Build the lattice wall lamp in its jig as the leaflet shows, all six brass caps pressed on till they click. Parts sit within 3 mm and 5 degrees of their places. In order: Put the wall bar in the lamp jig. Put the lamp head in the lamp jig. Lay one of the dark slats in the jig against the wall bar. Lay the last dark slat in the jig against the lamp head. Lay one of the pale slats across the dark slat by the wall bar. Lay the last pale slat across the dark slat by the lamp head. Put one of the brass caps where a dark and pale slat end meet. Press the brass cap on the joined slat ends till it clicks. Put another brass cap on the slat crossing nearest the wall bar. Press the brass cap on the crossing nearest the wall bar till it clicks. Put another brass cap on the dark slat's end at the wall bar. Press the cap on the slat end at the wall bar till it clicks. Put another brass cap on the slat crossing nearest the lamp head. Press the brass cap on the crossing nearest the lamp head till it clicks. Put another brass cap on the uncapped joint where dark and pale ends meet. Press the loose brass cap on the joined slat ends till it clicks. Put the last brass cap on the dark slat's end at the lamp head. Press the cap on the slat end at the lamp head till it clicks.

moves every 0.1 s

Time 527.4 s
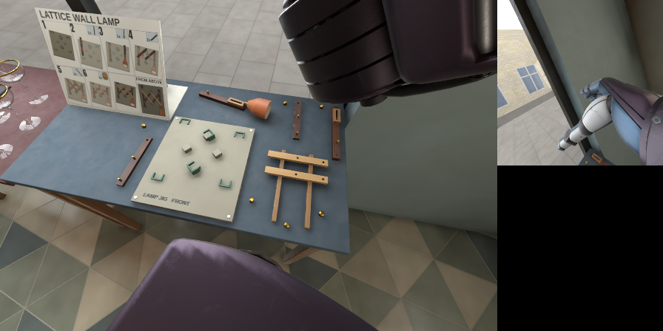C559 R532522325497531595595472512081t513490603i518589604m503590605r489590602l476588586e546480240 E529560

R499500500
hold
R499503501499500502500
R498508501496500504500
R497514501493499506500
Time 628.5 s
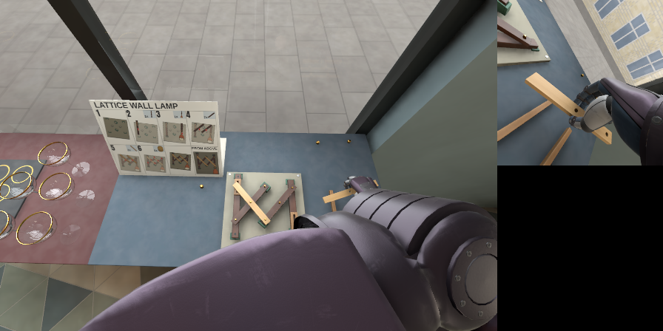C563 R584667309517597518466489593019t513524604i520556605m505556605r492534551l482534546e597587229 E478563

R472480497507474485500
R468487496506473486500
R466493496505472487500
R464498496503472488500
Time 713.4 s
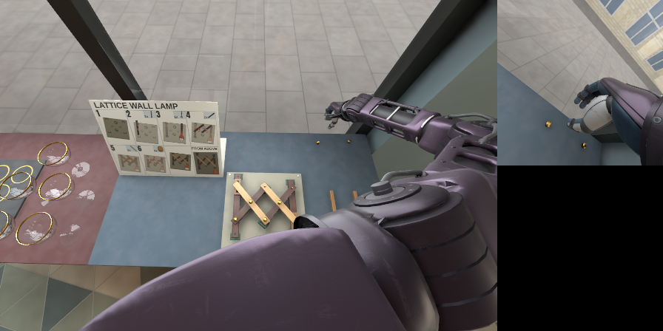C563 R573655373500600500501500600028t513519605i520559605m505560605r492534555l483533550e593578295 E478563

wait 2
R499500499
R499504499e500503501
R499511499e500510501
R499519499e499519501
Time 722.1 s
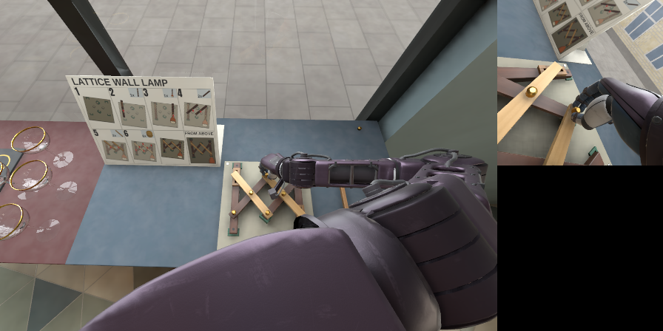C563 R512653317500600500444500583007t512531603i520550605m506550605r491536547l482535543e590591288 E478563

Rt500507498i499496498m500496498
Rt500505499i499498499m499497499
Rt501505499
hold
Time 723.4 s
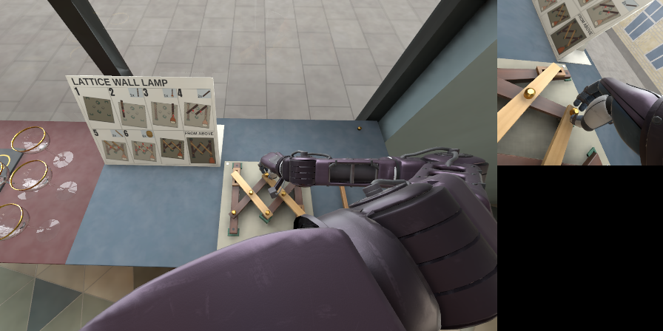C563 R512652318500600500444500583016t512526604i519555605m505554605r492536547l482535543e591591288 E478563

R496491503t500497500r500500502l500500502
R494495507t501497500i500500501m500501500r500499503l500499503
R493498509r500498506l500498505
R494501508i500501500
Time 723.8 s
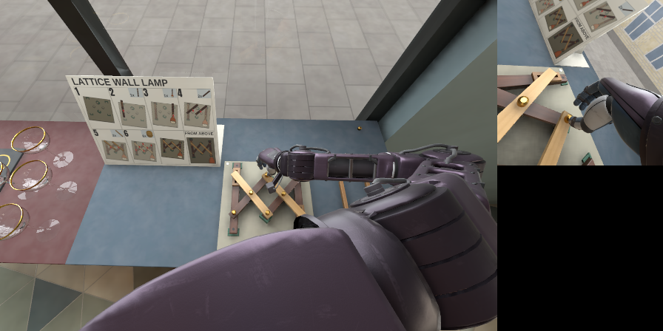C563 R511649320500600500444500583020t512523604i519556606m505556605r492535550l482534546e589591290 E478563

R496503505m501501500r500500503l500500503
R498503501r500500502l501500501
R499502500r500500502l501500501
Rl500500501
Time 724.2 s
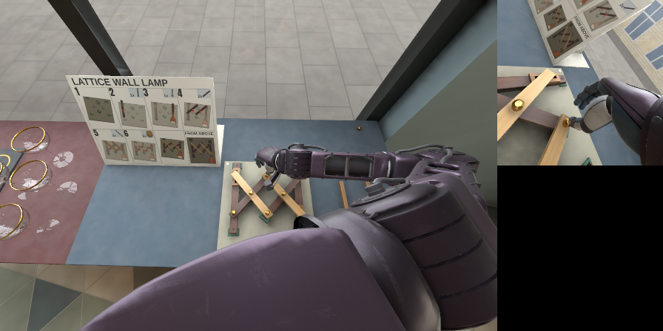C563 R510650322500600500444500583021t513523604i519556605m506557605r492534554l482533549e588592290 E478563

Rr500500501l500500501
hold
hold
R499505499
R499508499
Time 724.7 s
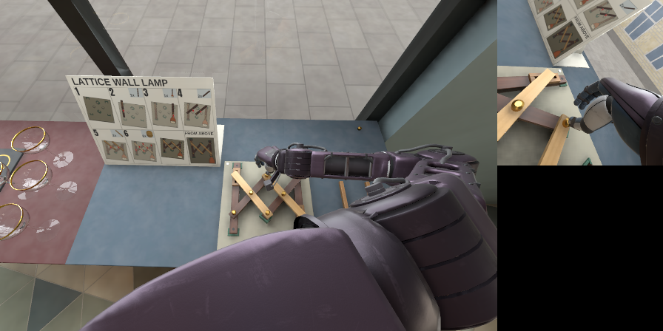C563 R509650322499600500444500583021t513522604i519556605m506557605r492534555l482533550e588592290 E478563

R500508499t500499501
hold
hold
R500503501
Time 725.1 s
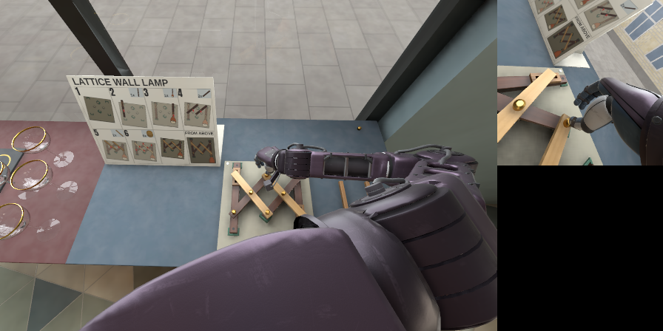C563 R509651322500600500444500583021t512523604i519556605m506557605r492534555l482533550e588593291 E478563

R500499500t501497501
R499498500t501497501
R499498500
R499500500t500500499
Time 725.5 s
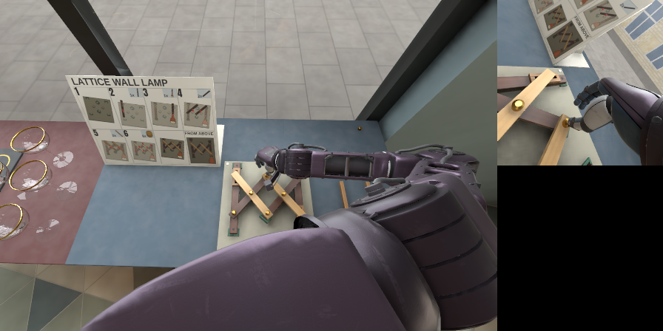C563 R510650322500600500444500583023t513521605i519556605m506557605r492534555l482533550e588592290 E478563

R499502500t500501499
hold
Rt500501500
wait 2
R499500500
R499498500
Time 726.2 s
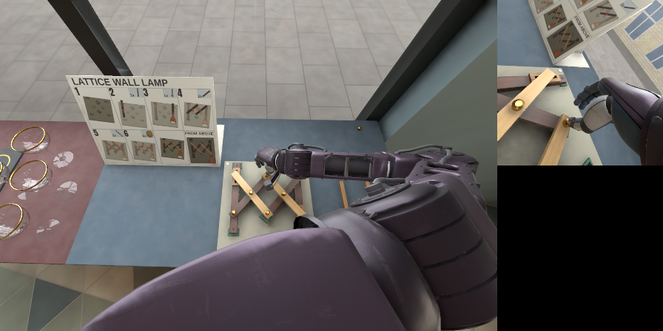C563 R510650322500600500444500583022t513522604i519556605m506557605r492534555l482533550e588592290 E478563

Rt500501500
hold
R499501499
R499502499
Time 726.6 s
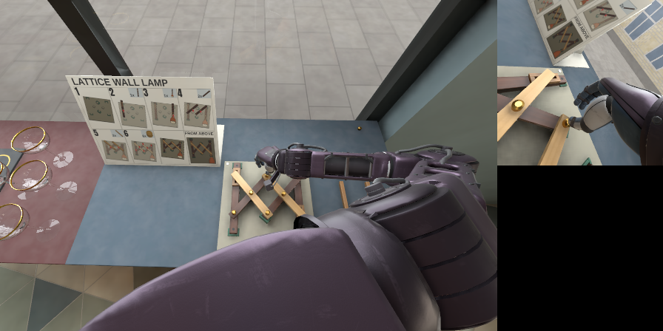C563 R510650322500600500444500583021t513522604i519556605m506557605r492534555l482533550e588592290 E478563

R499502500
hold
Rt500499500
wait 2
R500500499t499500500
R500498499
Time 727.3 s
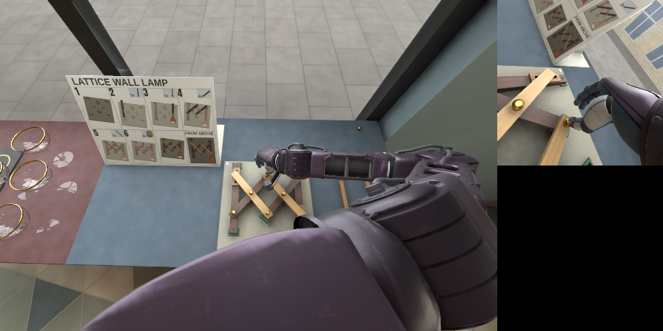C563 R510650322500600500444500583022t513522604i519556605m506557605r492534555l482533550e588592290 E478563

R502497496
R504498492
R505500490
R504503491
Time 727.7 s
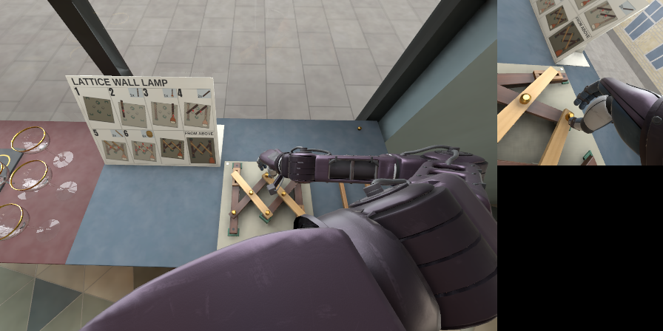C563 R511650319500600500444500583022t512522604i519556605m506557605r492534555l482533550e590591289 E478563

R502506495
R500509498
R500507500
R499505500
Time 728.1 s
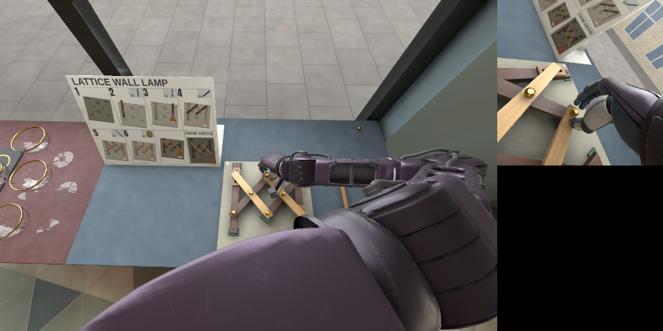C563 R512653318500600500444500583022t512522604i519556605m506557605r492534555l482533550e590592288 E478563

R499502499
hold
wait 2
Rt500505500i500496500m500496500
hold
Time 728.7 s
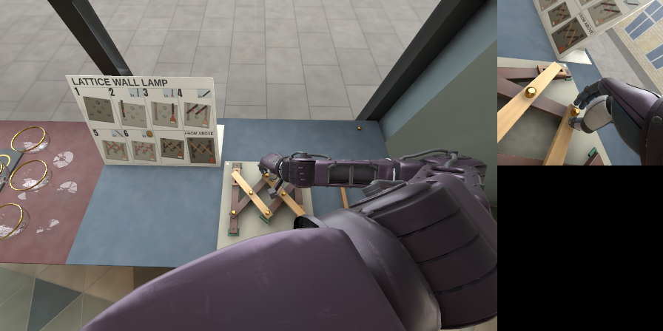C563 R512653318500600500444500583020t512523604i519555605m506556605r492534555l482533550e590592287 E478563

Ri500496500m500496500
Rt500504500i500496500m500496500
Rt500504500i500496500m500496500
Rt501502500i501500500m500499500
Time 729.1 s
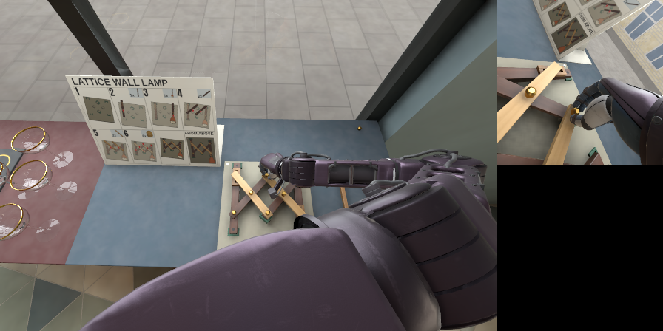C563 R512653318500600500444500583010t512528605i520550605m506550605r492534555l482533550e590592288 E478563

Rt501506498i500499499m499499499r500500499l500500499
Rt501510496i499497498m499497498r500500497l501500498
Rt501510496i499496498
Rt501510497i499495499m500496499l501500498
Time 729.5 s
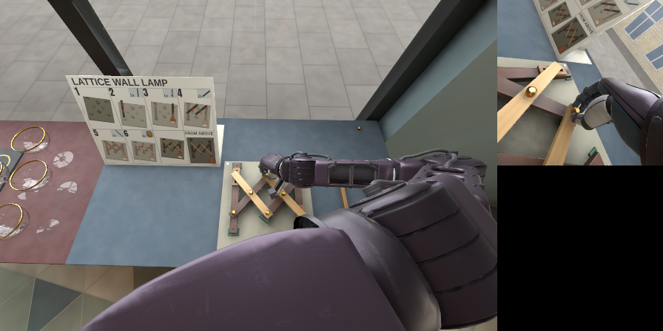C563 R512653318500600500444500583007t512530604i520550605m505549604r492534552l483533548e590592288 E478563

Rr500500498l500500498
Rr500500498
Rr500500498l500500498
Rr500500498
R499498500r500500498l500501498
R499497500
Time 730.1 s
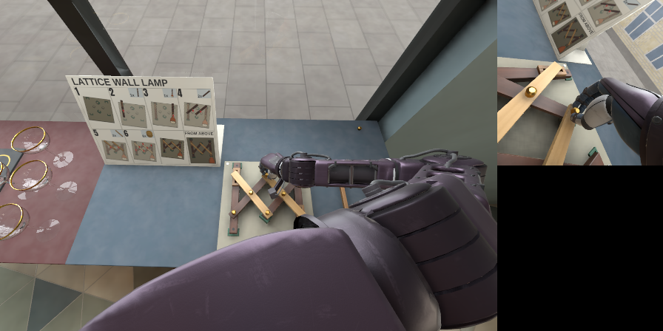C563 R512653318500600500444500583007t512530604i520550605m505549604r492534549l482533545e590592288 E478563

hold
Rr500501499l500501499
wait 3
Rr499501499
hold
hold
R499500500t501505498i500498499m500499499
R499502500t500499500i500499500m500499500r501500500
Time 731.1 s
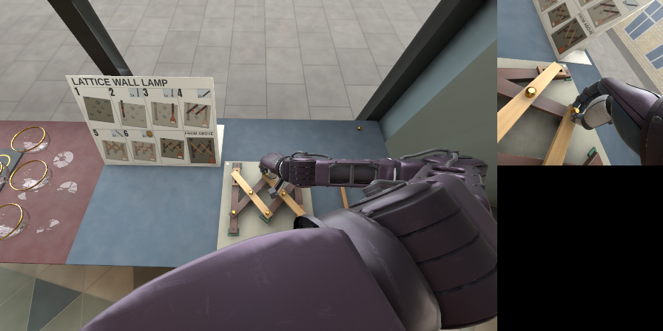C563 R512653318500600500444500583008t512529604i520550605m505549604r491535547l482535543e590592288 E478563

Rt500498500i500502500m500502500
Rt500496500i500505500m500505500
R499500500t500492500i500510500m500510500r500500501l500500501
Rt500492500i500507500l500499503
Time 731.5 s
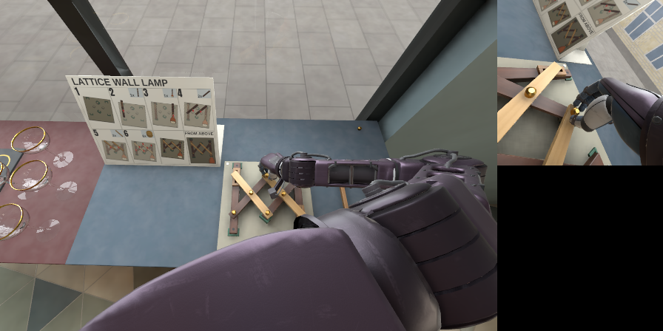C563 R512653318500600500444500583018t512524604i520555605m505554604r492535548l482535543e590592287 E478563

Rt500495500i500504500r500499505
Rr500499503l501498503
Rl501499503
R500494500500501500500r499500502l501499502
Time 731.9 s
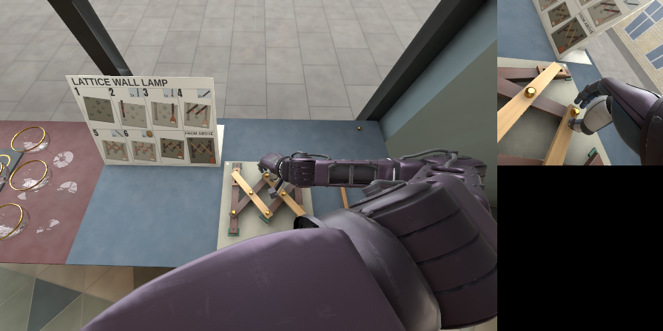C563 R512653318500600500444500583027t512519604i520559605m505559605r492534551l482533547e590592287 E478563

R503485502501502500500
R516482509505505501500r500500502l500500502
R535486519510510501500r500500502e520466496
R549494527513514501500e521462494
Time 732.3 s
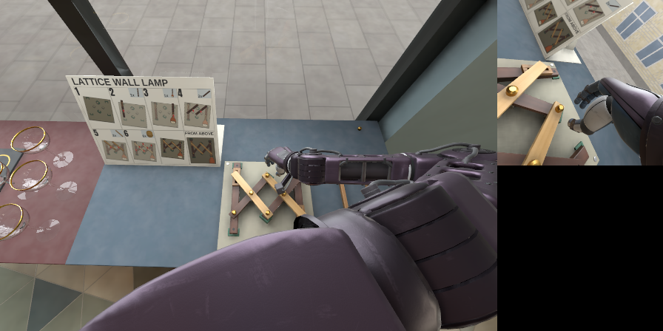C563 R520647322499600507451493587027t512519604i520559605m505559605r492534554l482533550e596584287 E478563

R554501530515517500500e516469493
R555504531515518499500r500500501
R555505532513519499500
R554506532511520499500
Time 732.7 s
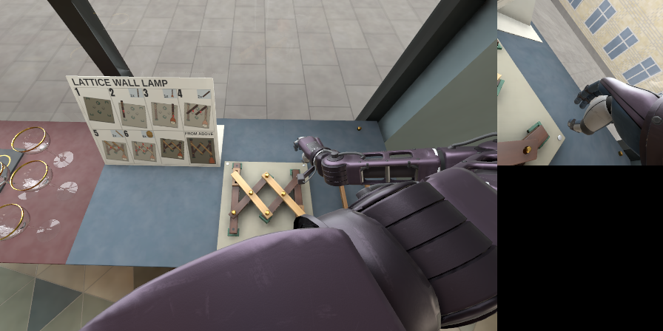C563 R540648334502597525470477593027t512519604i520559605m505559605r492534555l482533550e600573285 E478563

R555506533508522500500
R556506533504522501500
R556506534499521502500
R556505535495521504500
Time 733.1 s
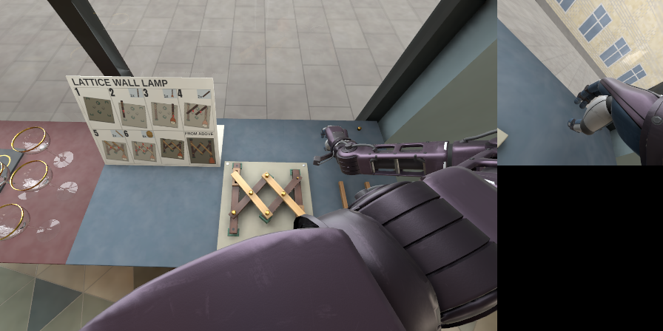C563 R567651350510595530503470595027t512519604i520559605m505559605r492534555l482533550e601570285 E478563

R556505535492521506500
R557505535490521506500
R557505534488519507500
R552504532488517508500
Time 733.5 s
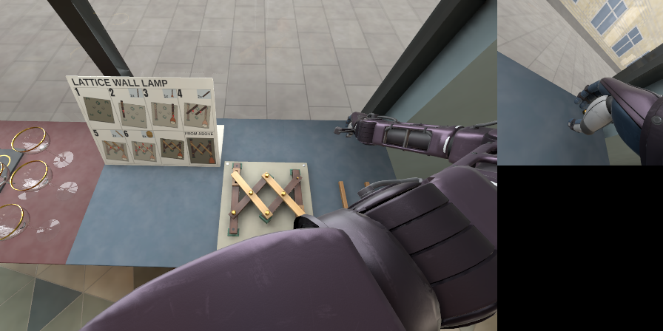C563 R591654364508599513533485593027t512519604i520559605m505559605r492534555l482533550e599571288 E478563

R545503529490514507500
R535502523492510505500
R524502517495506503500
R513501509497503501500
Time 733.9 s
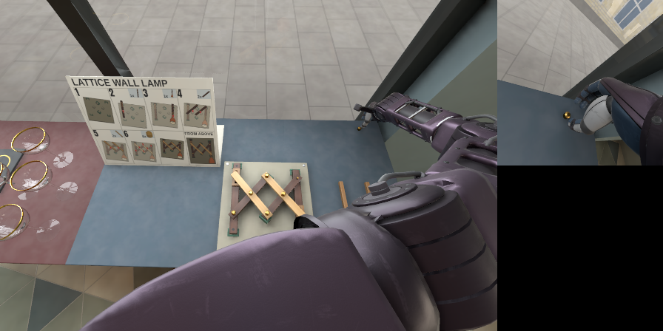C563 R607655374500600501548499588027t512519604i520559605m505559605r492534555l482533550e593578294 E478563

R504500503
hold
hold
hold
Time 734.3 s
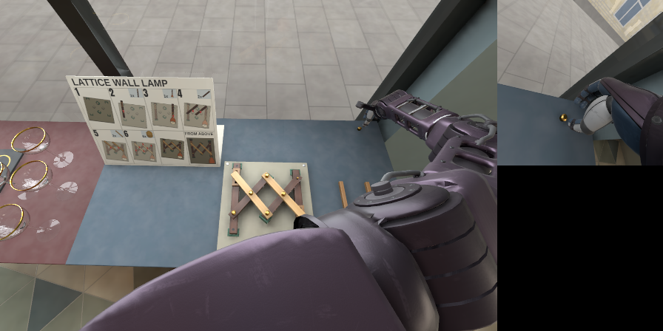C563 R608655375500600500549500587027t512519604i520559605m505559605r492534555l482533550e592579295 E478563

hold
hold
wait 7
R499505498
R498513498
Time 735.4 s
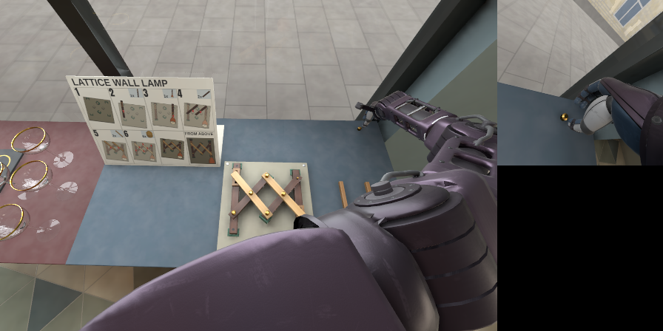C563 R608657375500600500549500587027t512519604i520559605m505559605r492534555l482533550e592580295 E478563

R498520498
R498521499
R498517499
R498510499
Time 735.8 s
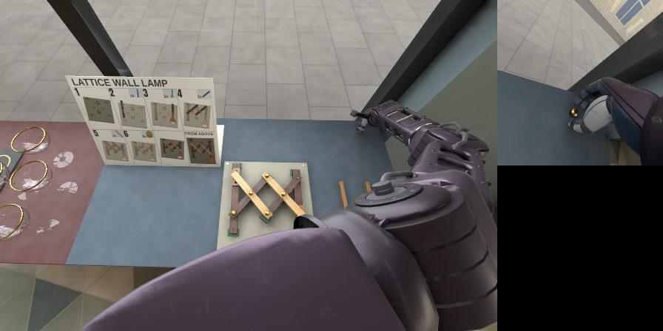C563 R608665375500600499549500587027t512519604i520559605m505559605r492534555l482533550e588586297 E478563

R499504499
hold
hold
hold
Rt500511500i500489500m500489500
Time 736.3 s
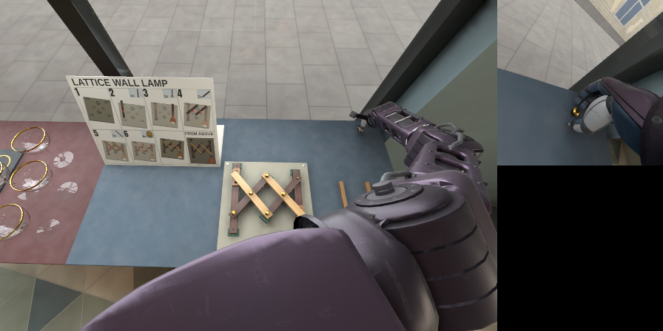C563 R608666375500600500549500587026t512520604i520559605m505559605r492534555l482533550e587587297 E478563

Rt501504500i500499500m500499500
Rt500503500i500497500m500498500
Rt500503500i500495500m500496500
Rt500503500i500495500m500496500
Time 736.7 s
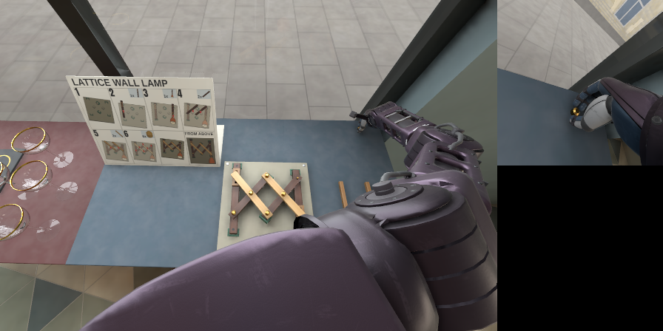C563 R608666375500600500549500587013t512526604i520552606m505552605r492534555l482533550e587587297 E478563

Rt500504500i500495500m500496500
Rt500501500i500499500m501500500
Rt501505499i499497499m500498499l500500499
Rt501508497i499496498m500497498r500500498l500500498
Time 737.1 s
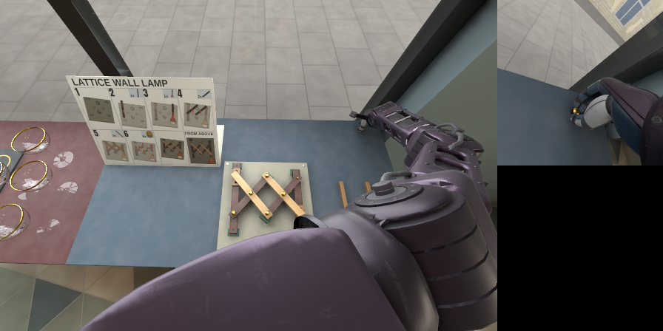C563 R608666375500600500549500587009t513528604i520550605m505550604r492534555l482533550e587587297 E478563

Rt501504499i499497499m500499500l501500498
Rt500504499i500496499m500498500r500500498l501500498
Rt500505499i499495499r500500498l501500498
Rt501507498m500497499r500500498l500500498
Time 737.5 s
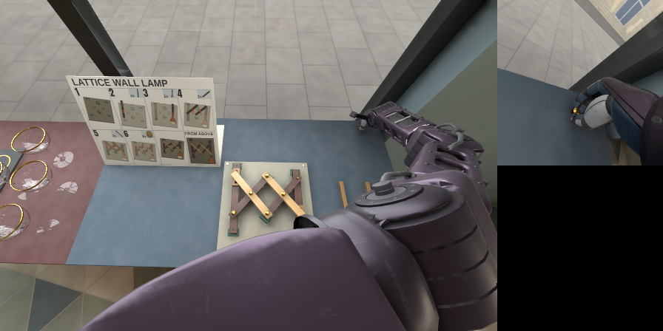C563 R608666375500600500549500587008t512529604i520549605m505549605r492534552l483533547e587587297 E478563

Rr500500498l500500498
Rt501508498m500497499r500500498l500500498
R499497499i500495498r500500498l500501498
R498489499500499500500r500500498
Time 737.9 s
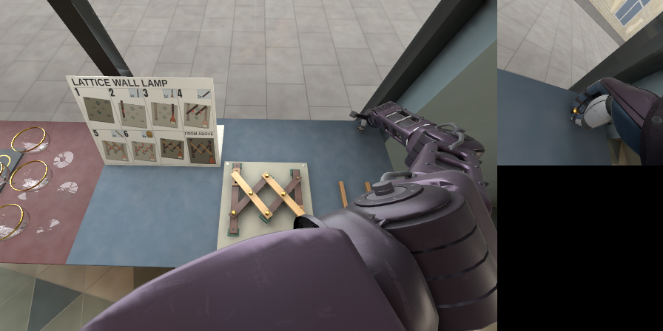C563 R608665375500600500548500587007t512529604i520549605m506549605r492534550l482533545e587587297 E478563

R495479496500498500500
R482473485500495500500
R466473471500491500500t502508498m499496499r500501499l500501499
R455481462500487501500t502509497i498495498m499496498
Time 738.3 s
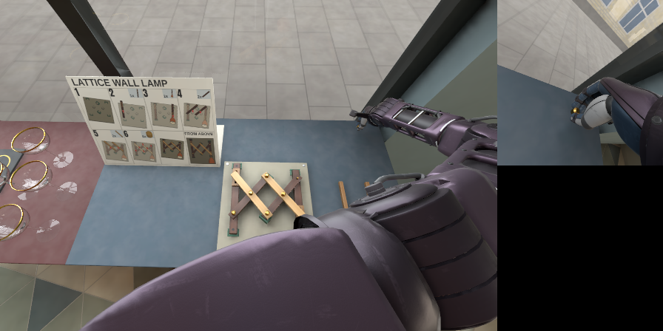C563 R599655367501600500540499592007t512529604i521549605m505549605r492535549l482534544e596575291 E478563

R449489458500485501500t502510497m499495498r500501499
R448494457499484501500t502511496i498494498r500501499
R447495457499484501500i499493498m500496498
R448496457499483501500
